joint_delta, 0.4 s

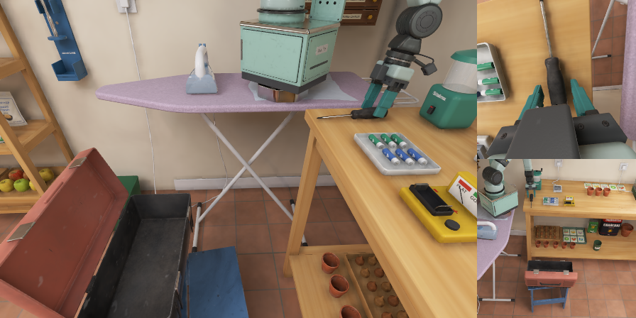R joints -96 51 -4 122 -34 16 170, 33 335 928, 22 -9 -97, -67 -74 -8, 54. Camera 776 490 1224, -60 -55 -59, -68 74 0

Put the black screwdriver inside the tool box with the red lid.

R490511488497515488489460
